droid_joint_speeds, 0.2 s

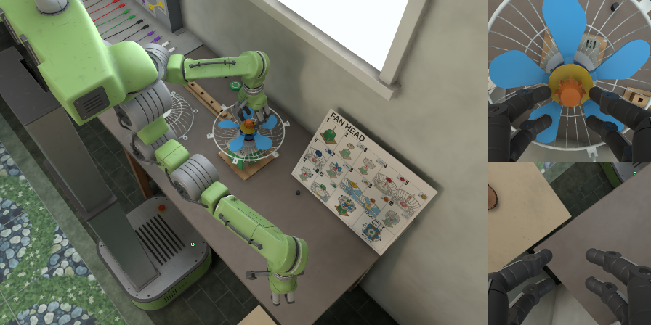R joints 85 -2 81 24 133 130 -8, 122 -669 208, 0 1 -100, 56 83 1, 36, tips 19 -26 147, 18 26 146, -18 26 147, -18 -26 147. L joints -46 19 59 23 45 -127 13, 450 -192 206, 0 0 -100, -20 98 0, 40, tips 19 28 147, 18 -28 147, -18 -28 146, -18 28 147. Torso joints 823. Base. Camera -165 -854 1350, 35 40 -84, 75 -66 0

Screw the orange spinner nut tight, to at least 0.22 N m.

[0.00, 0.00, -0.01, 0.00, 0.00, 0.00, 0.00, 0.72, 0.000, 0.000, 0.000, 0.000, 0.000, 0.000, 0.000, 0.000, 0.000, 0.000, 0.000, 0.000, 0.01, -0.22, 0.42, -0.28, -0.09, 0.13, 1.93, 0.68, 0.000, 0.000, 0.000, 0.000, 0.000, 0.000, 0.000, 0.000, 0.000, 0.000, 0.000, 0.000, 0.001, 0.000, 0.000, 0.00]
